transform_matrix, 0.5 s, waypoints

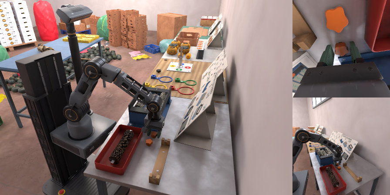R 504 114 25, -1 0 -100, -98 -17 1, 46. Base. Camera 906 -654 757, -44 74 -51, 87 50 -1
matrix: 0.174 -0.985 -0.008 0.504 -0.985 -0.174 0.000 0.114 -0.001 0.008 -1.000 0.025; gripper: 0.046
base: 0.000 0.000 0.000

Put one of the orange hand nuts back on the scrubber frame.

matrix: 0.175 -0.985 -0.006 0.504 -0.985 -0.175 0.001 0.114 -0.002 0.006 -1.000 0.017; gripper: 0.006
